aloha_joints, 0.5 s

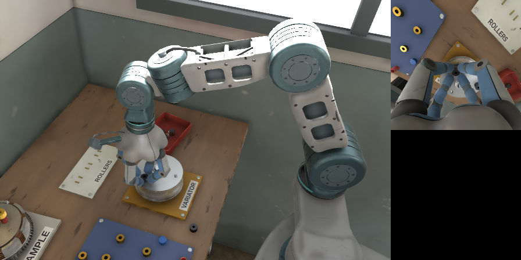R joints 68 -95 22 94 0 64 109, 486 27 93, 0 0 -100, 12 -99 0, 19, tips 0 -20 157, 19 0 157, 0 19 157, -19 0 157. Torso joints 486. Camera 130 449 764, 34 -64 -69, -86 -52 5
[1.188, -1.651, 0.385, 1.637, 0.003, 1.117, 1.911, 0.12, 0.000, -0.020, 0.157, 0.019, 0.000, 0.157, 0.000, 0.019, 0.157, -0.019, 0.000, 0.157, 0.486]

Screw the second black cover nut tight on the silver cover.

[1.158, -1.619, 0.368, 1.662, -0.003, 1.109, 0.849, 0.14, 0.000, -0.021, 0.157, 0.021, 0.000, 0.158, 0.000, 0.021, 0.158, -0.021, 0.000, 0.158, 0.485]
